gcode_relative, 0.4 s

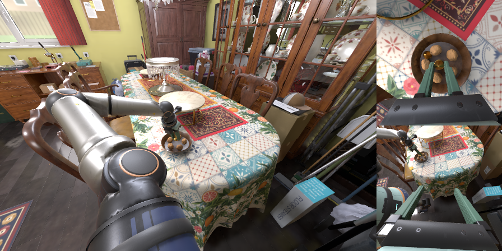R 402 -50 348, 5 77 -64, 95 -24 -21, 80. L 258 580 54, 24 24 -94, 63 -77 -3, 24. Camera 80 78 514, 37 73 -58, 89 -45 0

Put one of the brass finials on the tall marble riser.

T2 G91 G1 X16.2 Y38.0 Z77.6 A1.3 B-1.8 C6.0 S21.5
